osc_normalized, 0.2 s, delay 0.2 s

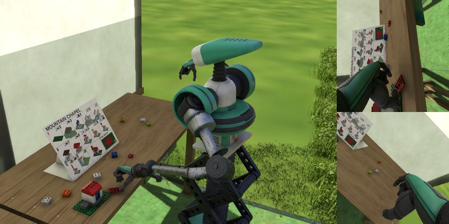R 440 -349 1093, 0 0 -100, 92 39 0, 49, tips 15 3 124, 15 91 125, 7 44 74, -10 40 66, -22 39 59. L 274 452 808, 39 56 -73, -85 53 -4, 24, tips 16 -20 106, 17 -74 108, 6 -43 74, -10 -40 66, -22 -39 59. Base. Camera -656 1312 1798, 54 -72 -43, -79 -61 3

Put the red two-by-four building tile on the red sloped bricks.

[0.000, 0.000, 0.000, 0.000, 0.000, 0.000, -0.02, 0.000, 0.000, 0.000, 0.000, 0.000, 0.000, 0.000, 0.000, 0.000, 0.000, 0.000, 0.000, 0.000, 0.000, 0.000, -0.004, -0.003, -0.059, 0.000, 0.000, 0.000, 0.50, 0.000, 0.000, 0.000, 0.000, 0.000, 0.000, 0.000, 0.000, 0.000, 0.000, 0.000, 0.000, 0.000, 0.000, 0.000, 0.000, 0.000, 0.000]
